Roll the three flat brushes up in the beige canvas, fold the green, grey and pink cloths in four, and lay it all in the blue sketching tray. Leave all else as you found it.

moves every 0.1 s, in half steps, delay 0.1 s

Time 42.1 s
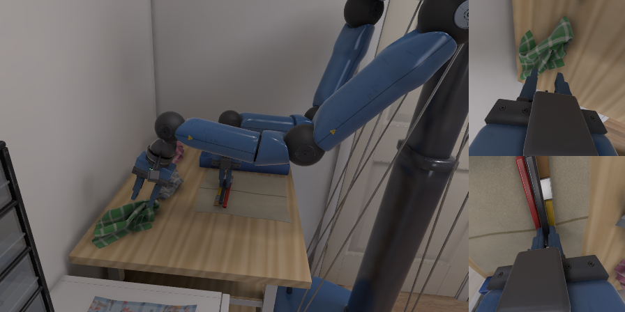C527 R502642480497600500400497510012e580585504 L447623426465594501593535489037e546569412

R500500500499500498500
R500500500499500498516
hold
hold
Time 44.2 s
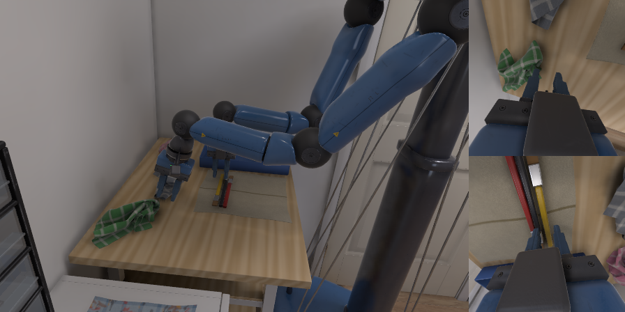C527 R497636487499600500400499510028e575584505 L461628440476597501597524489031e552573417

R485498521 L542514541500500485500
R484498517500502500500 L541512539501500487500
R485500512 L540514535501500487500
R486502510500500500500 L540514533499500488500
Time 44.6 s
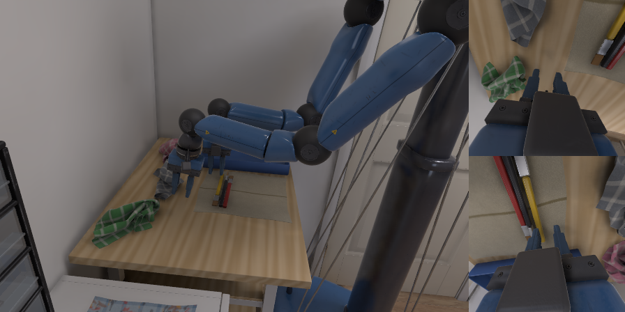C527 R493636491500600500401500510028e572583506 L470631449487599501599513489031e553573421

R486504508 L540514535499500490500
R486504508 L540514535499500490500
R487506507 L539516531499500490500
R491510506 L534516526500500492500
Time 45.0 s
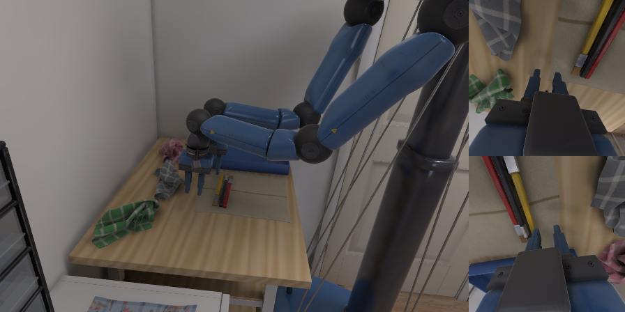C527 R490637493500600500401500510028e569582506 L479634457495600500599505489028e555573424

R493512504 L526518520498500494500
R494514502 L516522512499500496500
R498522501 L508530506
R500528500 L502534501
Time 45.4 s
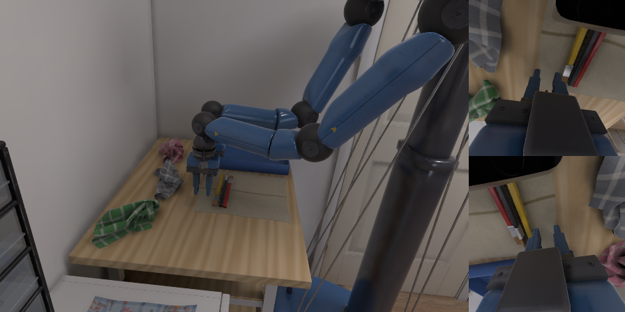C527 R488639494500600500401500510028e567582506 L485639461500600499599500490028e556573426

R500520500 L500522500
R500506500
hold
hold
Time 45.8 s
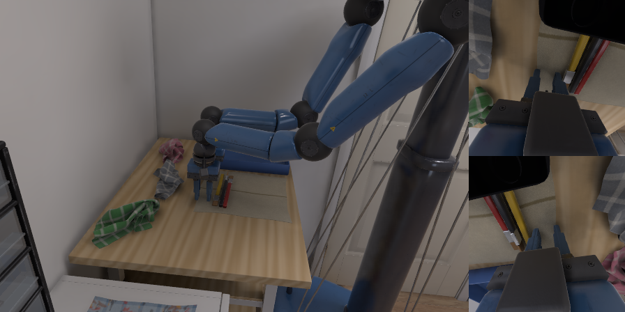C527 R488643494500600500401500510028e567582506 L485644461500600499599500489028e555573426

hold
R502502499 L502502499
R504504499 L504504499
R504504499 L504506501
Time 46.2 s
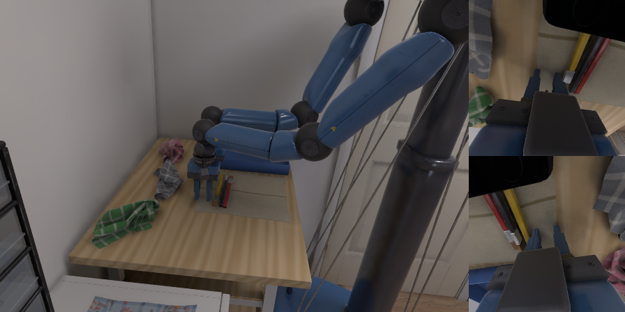C527 R488644494500600500401500510028e568582506 L485644461500600499599500489028e555573426

R504504499 L504504501
L502502499
hold
hold
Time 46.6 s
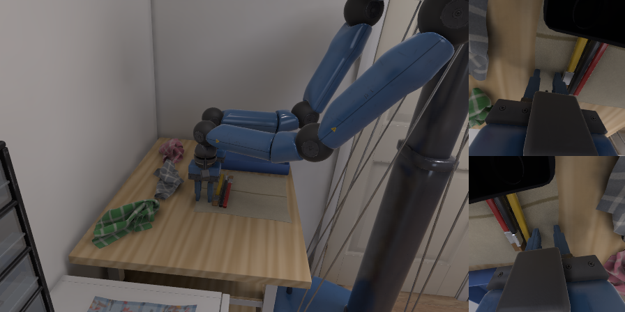C527 R489645494500600500401500510028e568582506 L486645461500600499599500489028e556573426

L500500500
R500502500 L500502500
R500504500 L500504500
R500504500 L502506499
R500506500
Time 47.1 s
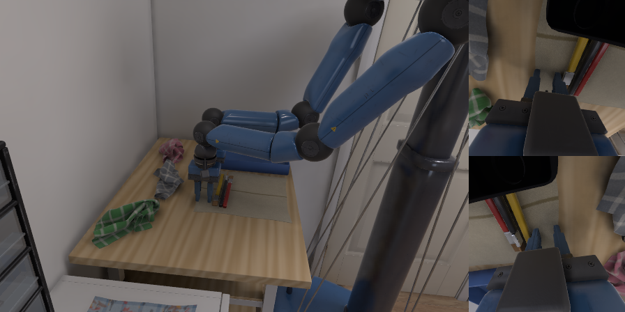C527 R489645494500600500401500510028e568582506 L486645461500600500599500489028e556573426

hold
R500506500500500500495 L500508500499500498495
R502506499 L502508499
R504506501500500500490 L504508499500500500490
